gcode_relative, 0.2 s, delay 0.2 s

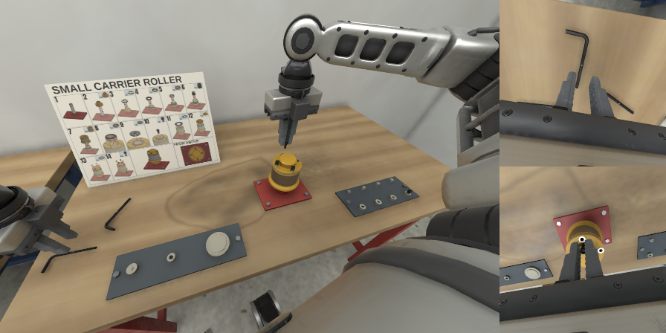R 390 -280 170, 0 0 -100, -18 -98 0, 9. L 425 259 48, 0 0 -100, 96 -26 0, 22. Base. Camera 113 -37 421, 64 -32 -70, -45 -89 0

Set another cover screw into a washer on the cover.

T1 G91 G1 X0.0 Y0.0 Z0.0 A0.0 B0.0 C0.0 S0.4
